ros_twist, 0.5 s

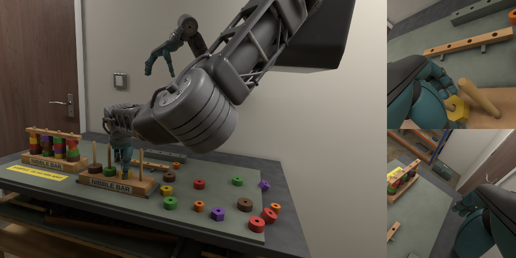R 484 -147 403, 0 0 -100, 100 0 0, 96, tips 15 -12 123, 21 106 124, 4 106 125, -13 107 122. L 476 122 72, -5 8 -100, -53 84 9, 46, tips 15 -16 124, 24 -77 126, 6 -77 125, -10 -41 58. Base. Camera 94 735 400, 24 -94 -23, -96 -26 7

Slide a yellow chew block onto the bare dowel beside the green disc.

right_twist: {linear: {x: 0.000, y: 0.000, z: 0.000}, angular: {x: 0.00, y: 0.00, z: 0.00}}
right_gripper: {position: 0.096}
right_thumb: {thumb_x: 0.000, thumb_y: 0.000, thumb_z: 0.000}
right_index: {index_x: 0.000, index_y: 0.000, index_z: 0.000}
right_middle: {middle_x: 0.000, middle_y: 0.000, middle_z: 0.000}
right_ring: {ring_x: 0.000, ring_y: 0.000, ring_z: 0.000}
left_twist: {linear: {x: 0.001, y: -0.001, z: 0.099}, angular: {x: 0.00, y: 0.00, z: 0.00}}
left_gripper: {position: 0.047}
left_thumb: {thumb_x: 0.000, thumb_y: 0.000, thumb_z: 0.000}
left_index: {index_x: 0.000, index_y: 0.000, index_z: 0.000}
left_middle: {middle_x: 0.000, middle_y: 0.000, middle_z: 0.000}
left_ring: {ring_x: 0.000, ring_y: 0.000, ring_z: 0.008}
cmd_vel: {linear: {x: 0.000, y: 0.000}, angular: {z: 0.000}}
